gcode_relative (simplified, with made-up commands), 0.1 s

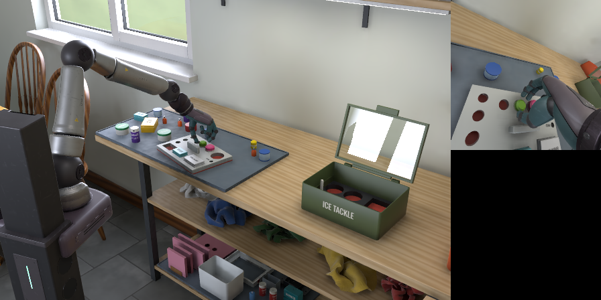R 564 -231 56, 0 0 -100, 56 -83 0, 32, tips 15 23 124, 24 70 125, 7 70 125, -10 42 61, -22 40 55. Base. Camera -1032 -972 879, 83 34 -44, 37 -93 -2

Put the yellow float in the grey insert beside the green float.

G91 G1 X6.8 Y-15.2 Z8.3 A0.0 B0.0 C0.5 S33.3
M100 (little) -0.1 0.1 0.9
